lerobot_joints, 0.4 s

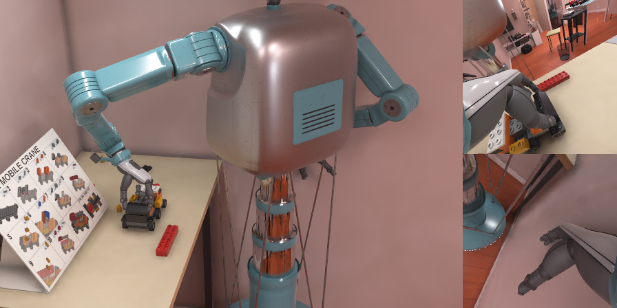R joints -50 14 -4 122 -2 -52 -10, 93 -275 -11, -28 -30 -91, 87 33 -38, 96, tips 15 -12 123, 21 106 124, 4 106 125. L joints 57 73 -106 102 -79 71 71, 151 398 78, -23 24 -94, 72 69 0, 38, tips 16 -10 124, 15 -82 125, 6 -45 63. Torso joints 436. Base. Camera -1194 1030 982, 72 -52 -45, -59 -81 -1
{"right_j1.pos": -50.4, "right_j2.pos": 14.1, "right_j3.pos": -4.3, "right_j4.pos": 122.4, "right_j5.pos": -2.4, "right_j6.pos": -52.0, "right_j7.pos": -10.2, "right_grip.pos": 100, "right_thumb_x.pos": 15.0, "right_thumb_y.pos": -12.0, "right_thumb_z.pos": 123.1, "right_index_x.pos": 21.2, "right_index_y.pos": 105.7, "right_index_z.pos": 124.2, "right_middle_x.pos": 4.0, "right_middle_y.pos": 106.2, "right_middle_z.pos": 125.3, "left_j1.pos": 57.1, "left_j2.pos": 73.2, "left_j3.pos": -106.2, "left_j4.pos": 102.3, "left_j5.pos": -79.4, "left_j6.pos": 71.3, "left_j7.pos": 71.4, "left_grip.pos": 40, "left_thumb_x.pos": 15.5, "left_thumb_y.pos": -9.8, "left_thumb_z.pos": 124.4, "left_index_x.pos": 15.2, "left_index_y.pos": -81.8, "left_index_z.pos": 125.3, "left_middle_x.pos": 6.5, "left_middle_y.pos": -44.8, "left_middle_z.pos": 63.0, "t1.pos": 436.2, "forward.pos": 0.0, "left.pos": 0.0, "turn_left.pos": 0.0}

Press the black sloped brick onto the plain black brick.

{"right_j1.pos": -50.4, "right_j2.pos": 14.1, "right_j3.pos": -4.3, "right_j4.pos": 122.4, "right_j5.pos": -2.4, "right_j6.pos": -52.1, "right_j7.pos": -10.2, "right_grip.pos": 100, "right_thumb_x.pos": 15.0, "right_thumb_y.pos": -11.9, "right_thumb_z.pos": 123.1, "right_index_x.pos": 21.2, "right_index_y.pos": 105.6, "right_index_z.pos": 124.3, "right_middle_x.pos": 4.0, "right_middle_y.pos": 106.1, "right_middle_z.pos": 125.3, "left_j1.pos": 57.0, "left_j2.pos": 73.0, "left_j3.pos": -106.2, "left_j4.pos": 101.8, "left_j5.pos": -79.3, "left_j6.pos": 71.1, "left_j7.pos": 71.2, "left_grip.pos": 24, "left_thumb_x.pos": 16.9, "left_thumb_y.pos": -39.1, "left_thumb_z.pos": 119.4, "left_index_x.pos": 17.9, "left_index_y.pos": -53.1, "left_index_z.pos": 119.4, "left_middle_x.pos": 6.5, "left_middle_y.pos": -44.8, "left_middle_z.pos": 63.0, "t1.pos": 436.2, "forward.pos": -0.1, "left.pos": 0.0, "turn_left.pos": 0.0}
